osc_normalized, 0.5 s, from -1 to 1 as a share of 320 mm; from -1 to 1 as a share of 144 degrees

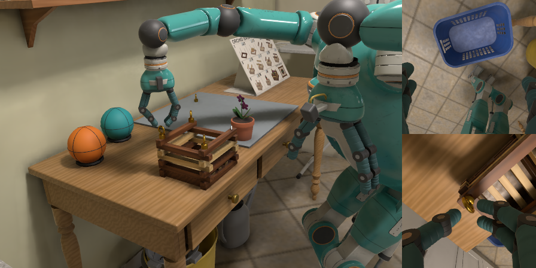R 612 15 172, 1 -1 -100, -98 -21 0, 18, tips 0 -18 145, 12 17 146, -12 17 146. L 310 424 219, 0 0 -100, 56 -83 0, 126, tips 0 75 145, 12 -74 147, -12 -74 147. Base. Camera 551 946 514, -5 -92 -39, -100 7 -5

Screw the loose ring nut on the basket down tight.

[-0.003, 0.005, -0.001, -0.002, 0.001, 0.058, 0.68, 0.000, 0.000, 0.000, 0.000, 0.000, 0.000, 0.000, 0.000, 0.000, 0.000, 0.000, 0.000, 0.000, 0.000, 0.000, -1.00, 0.000, 0.000, 0.000, 0.000, 0.000, 0.000, 0.000, 0.000, 0.000, 0.000, 0.000, 0.000]
